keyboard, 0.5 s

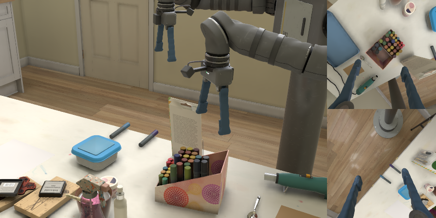R 14 447 1489, 0 100 0, 35 0 -94, 124. L 144 490 1007, 0 100 0, -36 0 93, 124. Camera 753, 1 42 91, 100 -2 0

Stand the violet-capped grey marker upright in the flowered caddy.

R> a3 f34 s13 k2 q4 j2 x40 L> d9 r3 s34
